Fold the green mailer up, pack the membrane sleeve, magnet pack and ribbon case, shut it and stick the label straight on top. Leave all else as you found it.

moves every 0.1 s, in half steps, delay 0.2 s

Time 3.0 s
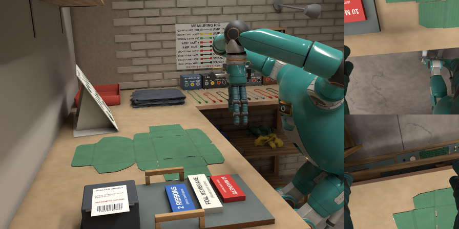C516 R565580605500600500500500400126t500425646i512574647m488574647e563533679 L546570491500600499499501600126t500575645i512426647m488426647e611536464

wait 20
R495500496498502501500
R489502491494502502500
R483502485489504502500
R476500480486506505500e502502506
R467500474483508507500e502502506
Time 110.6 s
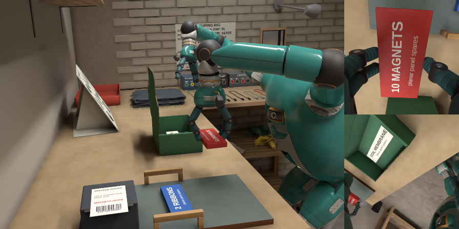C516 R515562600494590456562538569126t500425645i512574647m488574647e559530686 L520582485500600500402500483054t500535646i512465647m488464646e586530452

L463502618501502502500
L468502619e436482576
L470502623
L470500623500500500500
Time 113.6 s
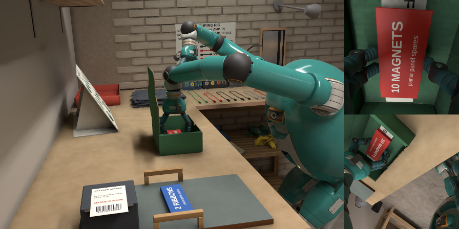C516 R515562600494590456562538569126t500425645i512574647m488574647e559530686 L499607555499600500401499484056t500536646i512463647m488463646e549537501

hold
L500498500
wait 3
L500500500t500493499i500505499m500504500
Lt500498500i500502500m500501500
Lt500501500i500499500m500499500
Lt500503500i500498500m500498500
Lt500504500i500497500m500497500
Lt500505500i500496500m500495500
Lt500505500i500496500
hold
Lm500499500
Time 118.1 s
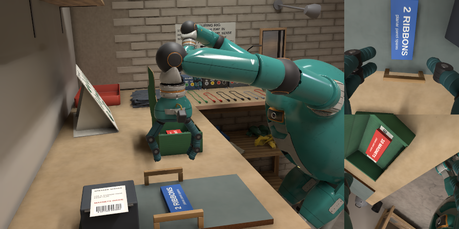C516 R515562600494590456562538569126t500425645i512574647m488574647e559530686 L499581437500600501402500479067t500543646i512459647m488459646e566539464

hold
hold
hold
L501504502
L503528501
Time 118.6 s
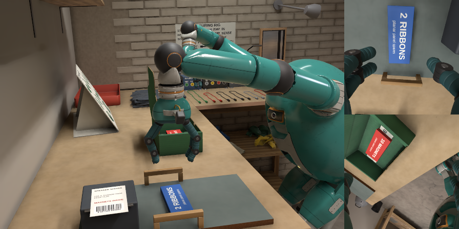C516 R515562600494590456562538569126t500425645i512574647m488574647e559530686 L498581437500600500402500479067t500543646i512459647m488459646e566539464

L504556499500498500500
L504574499e524516469
L501578502
L500576500
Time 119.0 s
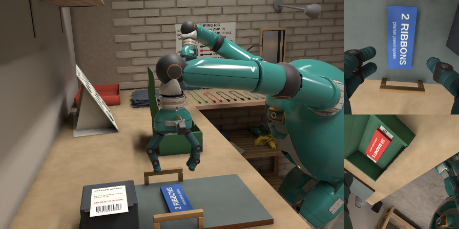C516 R515562600494590456562538569126t500425645i512574647m488574647e559530686 L499591437499600500402499479067t500543646i512459647m488459646e570542459

L500568500
L500556500
L500542500
L500522500
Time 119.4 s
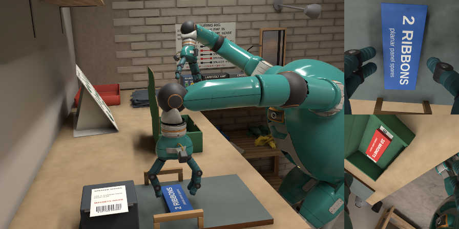C516 R515562600494590456562538569126t500425645i512574647m488574647e559530686 L499607437500600500402499479067t500543646i512459647m488459646e572547455

hold
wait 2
Lt500495500i500505500m500505500
hold
Lt500495500m500505500
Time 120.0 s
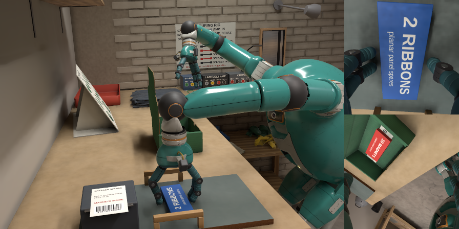C516 R515562600494590456562538569126t500425645i512574647m488574647e559530686 L499608437500600500402500479066t500542646i512459646m488459646e572548455

L497504499t500495500i500505500m500505500
Lt500495500i500505500m500505500
Lt500495500i500501500m500505500
Lt500495499m500505500
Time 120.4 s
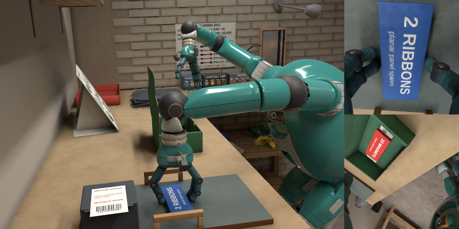C516 R515562600494590456562538569126t500425645i512574647m488574647e559530686 L499608437500600500402500479056t500536646i512461646m488464646e571548455

Lt500498499i500501500m500501500
Lt500496499i500504500m500504500
Lt500493498i500507499m500507499
Lt500492498i500508499m500508499
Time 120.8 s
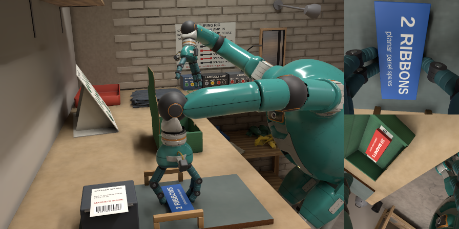C516 R515562600494590456562538569126t500425645i512574647m488574647e559530686 L499608437500600500402500479054t500534645i512461646m488464646e571548455

Lt500491499m500509499
Li500506500m500510499
Lm500509499
hold
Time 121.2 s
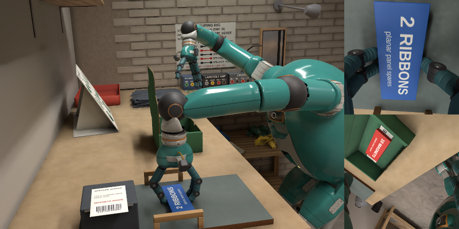C516 R515562600494590456562538569126t500425645i512574647m488574647e559530686 L499608437500600500402500479051t500532645i512464646m488464646e571548455

Lm500510499
L500486500
L500452500
L500420500
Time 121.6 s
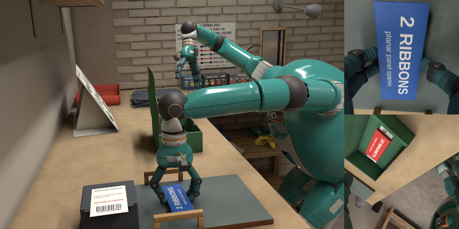C516 R515562600494590456562538569126t500425645i512574647m488574647e559530686 L499606437500600500402500479050t500532646i512464646m488465646e571548455

L498406501
L500414507
L504432517
L509452530499502498500
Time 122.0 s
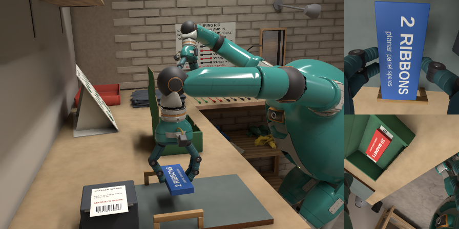C516 R515562600494590456562538569126t500425645i512574647m488574647e559530686 L499588438499600500402499479050t500532646i512465646m488465647e570541459

L511470548
L516484572500502500500
L524496598500504500500e534476482
L527502617
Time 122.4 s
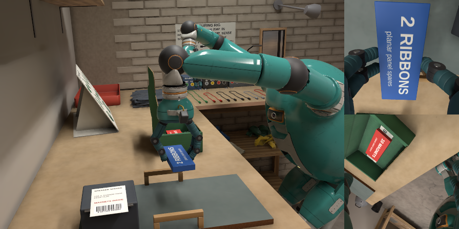C516 R515562600494590456562538569126t500425645i512574647m488574647e559530686 L501582448499600499402499480050t500532646i512465646m488465647e574536457

L532502627502504499500
L529502630
L522504631502504499500
L512504633e474482533
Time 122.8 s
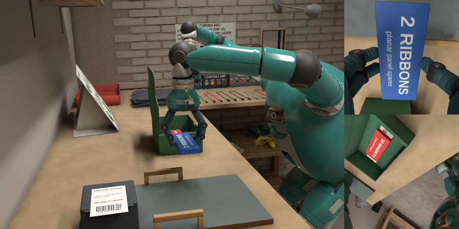C516 R515562600494590456562538569126t500425645i512574647m488574647e559530686 L507582479499600499401499483050t500532646i512465646m488465647e579533456

L502504633e460480547
L494506633e450484559
L486506631e446488569
L482506632e444492580
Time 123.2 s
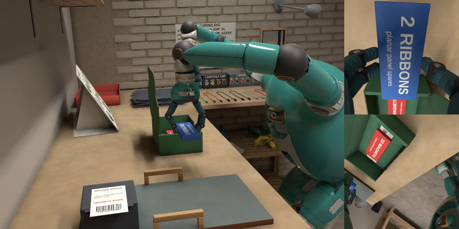C516 R515562600494590456562538569126t500425645i512574647m488574647e559530686 L507583505499600499401499484050t500532646i512465646m488465647e570529466

L482504632e447492588
L482504632
L481504630500500500500
L483506616
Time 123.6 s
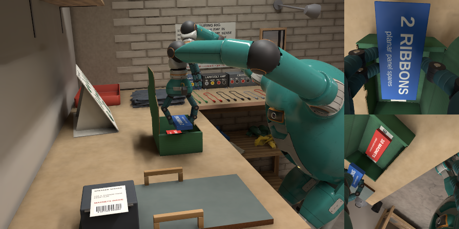C516 R515562600494590456562538569126t500425645i512574647m488574647e559530686 L502584538499600500401499484050t500532646i512465646m488465647e559527485

L486504595
L492502562
L498502526
hold
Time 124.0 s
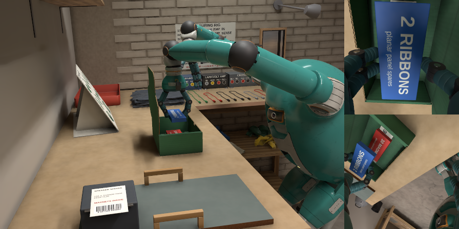C516 R515562600494590456562538569126t500425645i512574647m488574647e559530686 L500585555500600499401500484050t500532646i512465646m488465647e552529503

L499498498
hold
L500500500
L500514500
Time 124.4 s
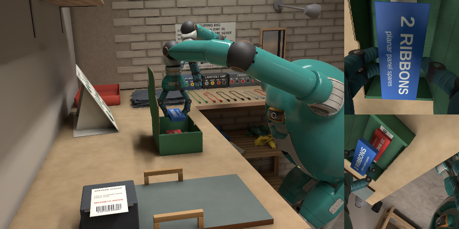C516 R515562600494590456562538569126t500425645i512574647m488574647e559530686 L499585556500600500401499484050t500532646i512465646m488465647e552529503

L499536498
L499554498
L499562498
L500556500
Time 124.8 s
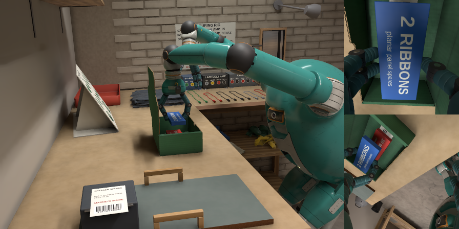C516 R515562600494590456562538569126t500425645i512574647m488574647e559530686 L499594556499600500401499484050t500532646i512465646m488465647e551532502

L500540500
L500528500e499506498
L500522500
L500514500
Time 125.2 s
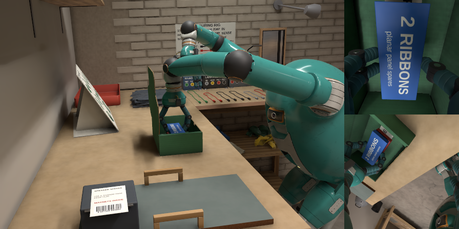C516 R515562600494590456562538569126t500425645i512574647m488574647e559530686 L499602556500600500401499484050t500532646i512465646m488465647e549536501

L500506500
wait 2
Lt500496499i500503499m500504499
Lt500501500i500501500m500501500
Lt500502500i500498500m500498500
Lt500502500i500497500m500497500
Lt500503500i500496500m500496500
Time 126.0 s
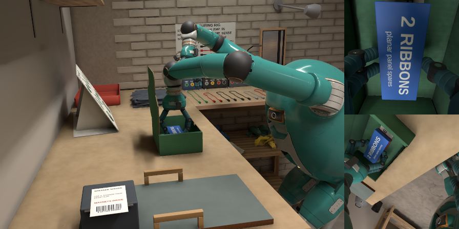C516 R515562600494590456562538569126t500425645i512574647m488574647e559530686 L499604556499600500401499484054t500534646i512464646m488464646e549536501

Lt500508500i500494500m500494500
L500500500t500507500i500496500m500496500
Li500499500m500498500
hold
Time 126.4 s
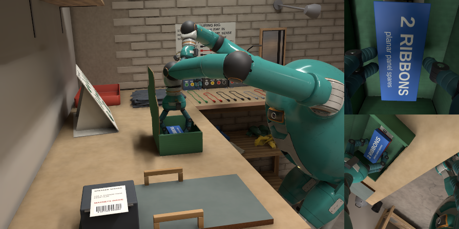C516 R515562600494590456562538569126t500425645i512574647m488574647e559530686 L499604556499600500401499484064t500540646i512459646m488459646e549536501

hold
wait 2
L500482500
L500450500
L501424497500502500500
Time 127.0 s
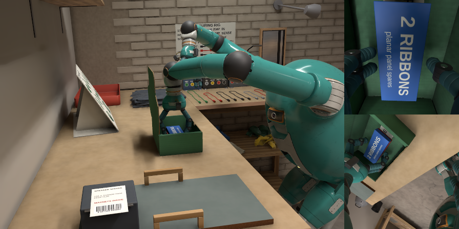C516 R515562600494590456562538569126t500425645i512574647m488574647e559530686 L499603556499600500401499484066t500542646i512459646m488459646e549536501

L505416494501504502500
L513424484505508504500
L524436471507516507500
L536446453510526510500
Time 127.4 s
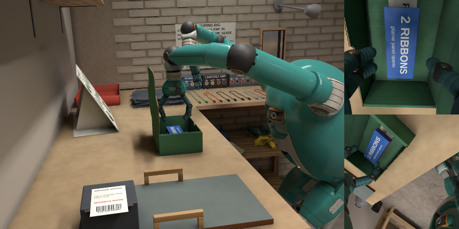C516 R515562600494590456562538569126t500425645i512574647m488574647e559530686 L501584553497600502401497489066t500542646i512459646m488459646e553529499

L548452435516534516500
L556456423520540518500e571490373
L560456417520544518500
L562454418520544518500
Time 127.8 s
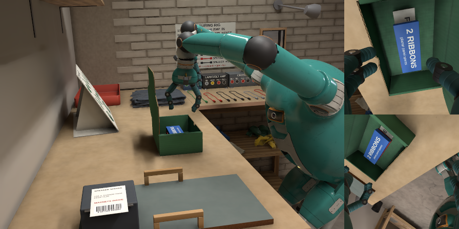C516 R515562600494590456562538569126t500425645i512574647m488574647e559530686 L510575541488598514402486511066t500542646i512459646m488459646e565524476

L560456417520544518500
L554460424520540518500
L548466433516536516500
L533476456510526510500
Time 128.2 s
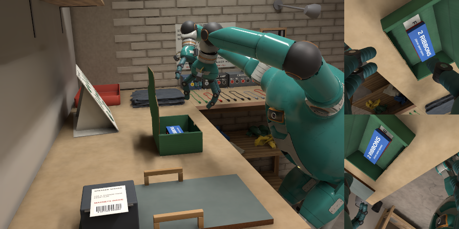C516 R515562600494590456562538569126t500425645i512574647m488574647e559530686 L523565524481592533413468538066t500542646i512459646m488459646e585530453

L514490481
L501498497502502499500
L498500501
hold
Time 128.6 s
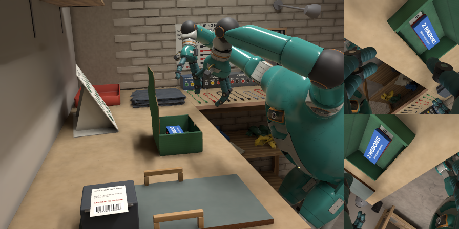C516 R515562600494590456562538569126t500425645i512574647m488574647e559530686 L528561518480590540420462547066t500542646i512459646m488459646e592533448

R490494500489500498500t500509500i500492500m500492500 L489496495512500499500t500499500i500501500m500501500
R470484502468502493500t500512500i500488500m500488500 L470486489533498502500t500491499i500507500m500507500
R449476504449502486500t500512500m500489500 L453476481553496502500t500497500i500503500m500503500e522524480
R437470504437502483500t500509499i500490499m500490499 L441468478566496503500t500492499i500507500m500507500
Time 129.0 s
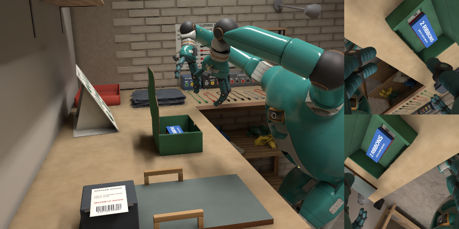C516 R512561600496584447564543564117t500432646i512566647m488567647e560532688 L525560517480585549420457541063t500540646i512461646m488460646e593535446

R433470505433504483500t500507500i500490500m500489500 L436466474570494503500t500482496i500515498m500515498
R433470505433506483500t500506500i500489500m500489500 L436470474568494504500t500501500i500501500m500501500
R434474499441506485500t500506500i500488500m500488500 L436474481561496504500t500505501
R432480489450504488500t500506500i500489500m500489500 L430482490551496504500
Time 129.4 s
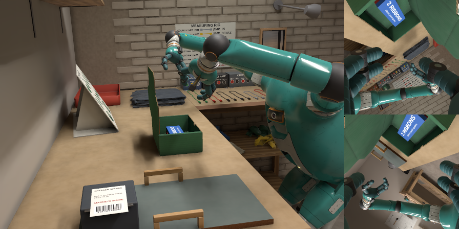C516 R498554600503550413572559537094t500442646i512554647m488554647e559540691 L512552513476550583421440513038t500527644i512472646m488471646e595542443

R430488476465502492500t500507500i500489500m500489500e452520465 L423490502536496502500
R426498464481500496500t500508500i500489500m500489500e442510448 L419498512520498501500
R432502457492500498500t500509500i500495500m500495500 L423504519
R438506460t500509500i500495500m500495500 L430508522503500501500
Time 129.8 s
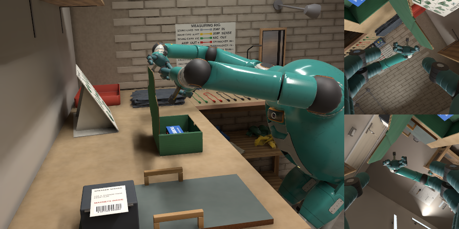C516 R483550595504524403576562519074t500450646i512541647m488541647e548545683 L495549513473524593422438494055t500536645i512465646m488465646e583548447

R458504471t500509500 L451504517
R484502487t500499500 L480500509
R499498498t500506499i500492499m500492499
Rt500503500i500499500m500499500
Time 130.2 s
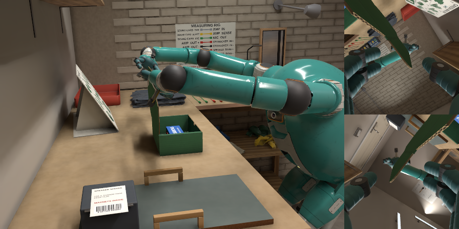C516 R474551589504523403577562518061t500458646i512537647m488536647e540547674 L484550516474523594422438493055t500536645i512465646m488465646e573550454

R500500500t500508499i500495499m500496499
R499504488t500502500i500503500m500503500 L497504509
R501508470 L494508531
R504510456 L493512546e488496511
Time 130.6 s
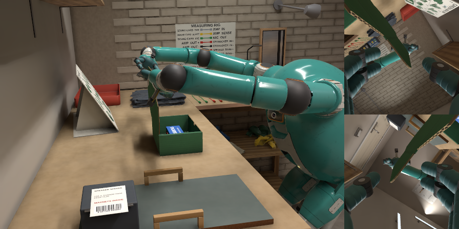C516 R474552587504523403577562518052t500464645i512533646m488533646e540547673 L484551517473523594422438493055t500536645i512465646m488465646e573550454

R504512453498498501500 L491512547500498500500
R500510461498498508500 L492508542499498506500
R494508477495498518500 L490508531499500513500
R492506488492496527500 L488506518499502523500
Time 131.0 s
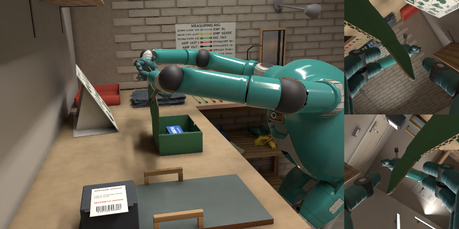C516 R474554578504522403573565518055t500463645i512536646m488535646e538548670 L482553527472523593424435493055t500536645i512465646m488465646e570550456

R489504495491496533500 L487506506500504532500
R489502498490496531500 L489502498499504534500
R492502498492498527500 L492502496499504530500
R497502499495500525500 L496502498497502527500
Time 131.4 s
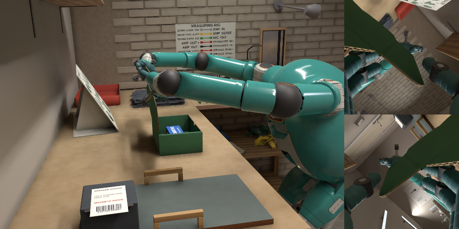C516 R472555577503516401556581515055t500463645i512536646m488535646e536552669 L480553528470517594440420496055t500536645i512465646m488465646e569554456

R503502501495502525500 L500502500495500525500
R508504502496504529500i500499500e512500521 L506502501495496528500
R514506503497506538500 L511504502495494535500
R517506503496506544500 L516508501491494540500e531510474
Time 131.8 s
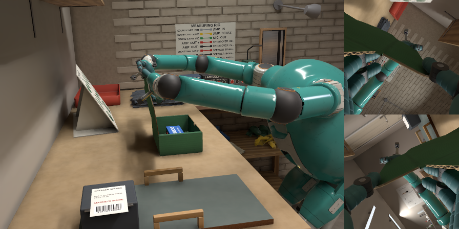C516 R473555577498513401537592512056t500462645i512536646m488535646e538553672 L480554529466514593459409499055t500536645i512465646m488465646e570557455

R514510503495508545500 L516508501489492544500
R514516503494510548500 L514514503490490548500i500499500
R513522501495512552500t500502500 L513522501490488553500i500498501
R513532501496516554500i500503501 L513530501488484552500
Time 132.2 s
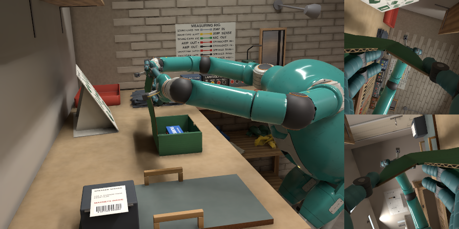C516 R476556578489508401509599507056t500462645i512533646m488535646e543557680 L483555529458509590488401504055t500537646i512466646m488465646e576561449

R510544500500516549500 L510542500487482548500
R507546503510506532500t500503500i500504501 L507544500482492530500i500496501
R501538504528490510500t500504500i500504500 L503538498472510502500i500496500
R496528508541478493500t500505500 L500528493463522482500t500498500i500496500
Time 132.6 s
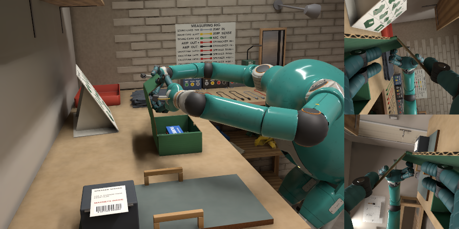C516 R478564578478503402476597509057t500461646i512534647m488535646e546565685 L486563529447503585520403516057t500539646i512466647m488465646e582569445

R492522510547474484500i500503500 L498522489460528470500t500497500
R494516509539480483500t500505500i500501500 L497516492467522474500i500501500
R496508505520490491500t500505500i500499500 L498506497484510487500
Rt500506500 L500502500t500496499
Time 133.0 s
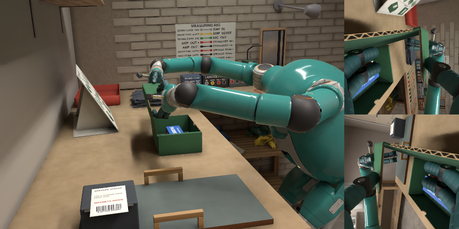C516 R478569580496534406480592534058t500462646i512537647m488535646e542554678 L486568527465533588508408538058t500539646i512462647m488465646e575558450

L500500500
Rt500505499i500499500
Rt500505499 Lt500497500
R497498507t500503499i500501500m500502500 L500496493t500499500i500499499m500498500
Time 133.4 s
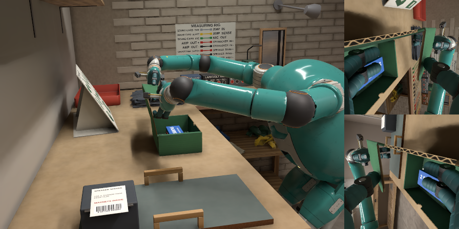C516 R478569580498536407480591536056t500463646i512537647m488535646e541554677 L486568527467536587507409540056t500537645i512464647m488465646e575557451

R495484528 L505482472
R494466551501498502500t500502499 L510466452497504502500e517478493
R492454559510486510500e500474493 L512456443487516506500i500499500
R490450556517474517500t500501499e486466469 L507452444478526510500t500501500
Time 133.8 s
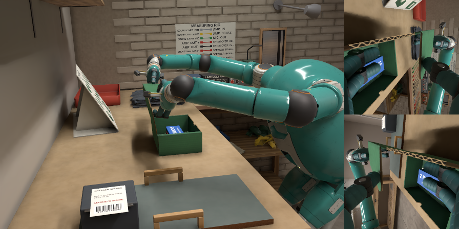C516 R477565588499538407478590537056t500464645i512537647m488537646e542553679 L488563520469537587509410542057t500537645i512463646m488463646e577555449

R489456544518470519500t500498500 L501456453476530511500
R489468534515474519500t500497500 L499468464479526512500
R490480517511482519500t500497501 L496482481483518514500t500501500
R489492502506488520500 L491494494487512516500
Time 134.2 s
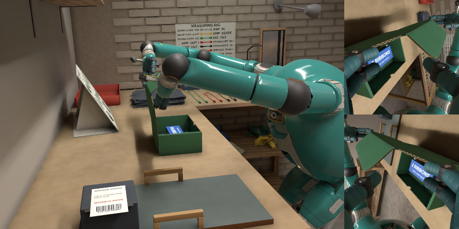C516 R475557597511549414459581541057t500463645i512537647m488537646e538547671 L489555510482550585526419553058t500538645i512463646m488463646e571549455

R485502493505490525500 L485504503488510521500
R484512487506490530500 L480512509487510526500
R488522479505486528500 L483522517487514526500
R495526475506484523500 L488528521488514521500
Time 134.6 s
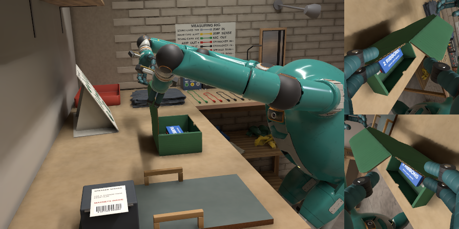C516 R472557596508554416443571541059t500461646i512537647m488537646e536546667 L486556511481554582541429557058t500538645i512463646m488463646e568548459

R499518484504490512500 L493520515494508512500
R501506494501498504500 L498506504498502504500
hold
hold
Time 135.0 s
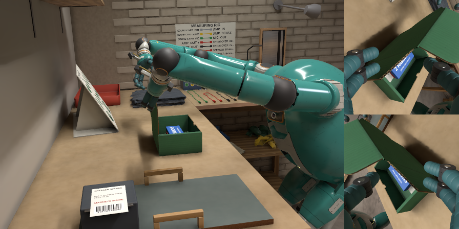C516 R472561593508557418432563538059t500461646i512537647m488537646e535547665 L484560513481557580552437558058t500538645i512463646m488463646e566549460

R498500501
Rt500501500i500499500m500499500 L500500500t500499500i500501500m500501500
R501510494504500495500t500503500i500498500m500498500 L499510503497500495500t500498500i500502500m500502500
R505526487509502492500t500507499i500495499m500495500 L497528507494502487500t500494500i500504500m500504500
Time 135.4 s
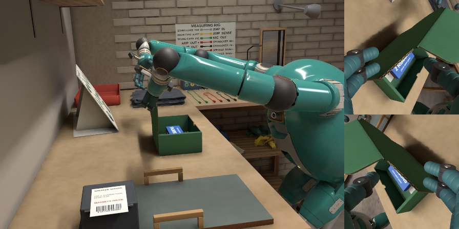C516 R472561593508557419433563538058t500462646i512537647m488537646e535547665 L484560513481558579551437558058t500538645i512463646m488463646e566549460

R506536481511510488500t500503499i500498499m500498500 L495538511493494483500t500498500i500502500m500502500
R506538484511520488500t500499500i500501500m500501500 L498538511494478485500t500501500m500499500
R509530489508530490500i500502500m500502500 L504530509498468489500i500499500m500499500
R510522493503536493500e531488549 L508520504499464491500
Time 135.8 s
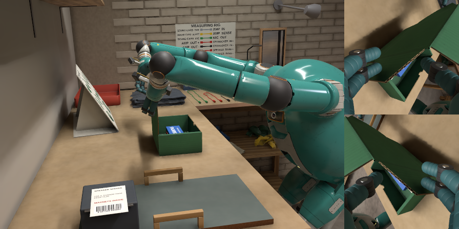C516 R473568589507563422441565547052t500466645i512534646m488534646e536547666 L483567515482563576541435564053t500535645i512465646m488465646e566550460

R512514496503540486500 L513510505501462484500
R519506499503542473500 L518506509505460472500
R525504497502544467500 L522504511509456467500
R529504492496548466500 L524504517513452466500
